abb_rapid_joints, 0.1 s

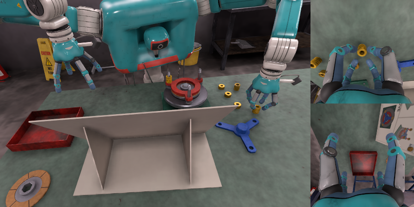R joints 106 97 -85 130 115 -89 116, 327 -339 224, -1 0 -100, 47 -88 -1, 126, tips 0 -73 123, 72 0 123, 0 72 123, -72 0 123. L joints 95 55 -103 89 -76 65 63, 515 253 42, 0 0 -100, 97 25 0, 35, tips 0 25 123, 25 0 123, 0 -23 123, -23 0 123. Torso joints 403. Base. Camera 854 -246 490, -74 21 -64, 34 94 -9
T_ROB_R: MoveAbsJ [106.0,96.6,-85.5,129.6,114.7,-88.8,115.5], vmax, fine, tool0;
T_ROB_R: g_MoveTo 126.1;
T_ROB_R: Set_thumb [0.0,-72.6,123.2];
T_ROB_R: Set_index [72.4,0.0,123.3];
T_ROB_R: Set_middle [0.0,72.4,123.3];
T_ROB_R: Set_ring [-72.4,0.0,123.3];
T_ROB_L: MoveAbsJ [94.6,54.5,-103.5,88.9,-76.0,64.8,62.8], vmax, fine, tool0;
T_ROB_L: g_MoveTo 35.0;
T_ROB_L: Set_thumb [0.0,25.0,123.2];
T_ROB_L: Set_index [25.3,0.0,122.8];
T_ROB_L: Set_middle [0.0,-23.4,123.0];
T_ROB_L: Set_ring [-23.3,0.0,122.7];
Set_torso [402.5];
Set_base [0.0,0.0,0.0];

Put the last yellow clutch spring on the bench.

T_ROB_R: MoveAbsJ [105.9,96.7,-85.5,129.6,114.7,-88.8,115.5], vmax, fine, tool0;
T_ROB_L: MoveAbsJ [99.3,56.2,-101.8,94.0,-74.2,68.5,66.7], vmax, fine, tool0;
T_ROB_L: g_MoveTo 37.2;
T_ROB_L: Set_thumb [0.0,25.6,123.2];
T_ROB_L: Set_index [25.4,0.0,122.8];
T_ROB_L: Set_middle [0.0,-25.0,123.0];
T_ROB_L: Set_ring [-25.2,0.0,122.7];
